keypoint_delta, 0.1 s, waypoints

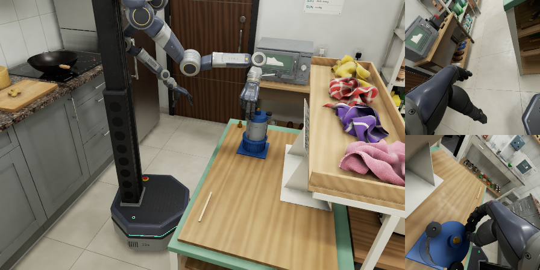R 230 627 1184, 1 100 0, -34 1 -94, 19, tips 14 29 124, 24 63 126, 6 63 125, -10 41 58, -22 41 52. L -115 858 1735, 0 100 0, -97 0 -26, 96, tips 15 12 123, 21 -106 124, 4 -106 125, -13 -107 122, -28 -104 102. Base. Camera 1655, 1 53 85, 100 -2 0

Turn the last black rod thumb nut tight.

R501499501501500479493500517t505519494i499491498m500491496r500501499l500501499 L500500499499499502500499499 B500501500
